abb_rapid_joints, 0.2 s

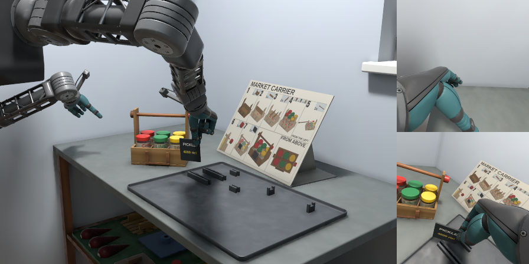R joints 64 93 -96 126 38 -28 61, 431 -351 127, 6 17 -98, 99 7 7, 0, tips 15 38 124, 17 50 125, 6 45 63, -10 43 55. L joints -7 12 -46 128 -55 -101 126, 405 131 156, 71 -8 -70, -14 -99 -2, 96, tips 15 12 123, 21 -106 124, 4 -106 125, -12 -107 122. Torso joints 430. Base. Camera -543 -1120 474, 76 60 -25, 62 -78 0
T_ROB_R: MoveAbsJ [64.4,92.5,-96.5,125.8,38.4,-27.7,60.7], vmax, fine, tool0;
T_ROB_R: g_MoveTo 0.0;
T_ROB_R: Set_thumb [15.1,37.7,124.5];
T_ROB_R: Set_index [16.8,50.2,125.1];
T_ROB_R: Set_middle [6.4,44.7,62.6];
T_ROB_R: Set_ring [-10.0,43.4,55.4];
T_ROB_L: MoveAbsJ [-7.3,11.7,-45.9,128.2,-55.4,-101.1,125.8], vmax, fine, tool0;
T_ROB_L: g_MoveTo 96.0;
T_ROB_L: Set_thumb [15.2,12.2,123.0];
T_ROB_L: Set_index [20.6,-105.9,124.1];
T_ROB_L: Set_middle [4.0,-106.1,125.1];
T_ROB_L: Set_ring [-12.0,-106.9,121.5];
Set_torso [429.9];
Set_base [0.0,0.0,0.0];

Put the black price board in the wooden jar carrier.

T_ROB_R: MoveAbsJ [64.8,85.0,-94.2,125.8,44.0,-32.5,55.2], vmax, fine, tool0;
T_ROB_R: g_MoveTo 0.3;
T_ROB_R: Set_thumb [17.2,51.2,119.7];
T_ROB_R: Set_index [17.8,43.8,122.2];
T_ROB_R: Set_middle [6.5,44.7,62.6];
T_ROB_R: Set_ring [-10.0,43.5,55.4];
T_ROB_L: g_MoveTo 95.8;
T_ROB_L: Set_thumb [15.0,12.0,123.1];
T_ROB_L: Set_index [21.1,-105.6,124.2];
T_ROB_L: Set_middle [4.0,-105.3,125.8];
T_ROB_L: Set_ring [-12.6,-106.9,121.5];
Set_base [0.1,0.0,0.0];
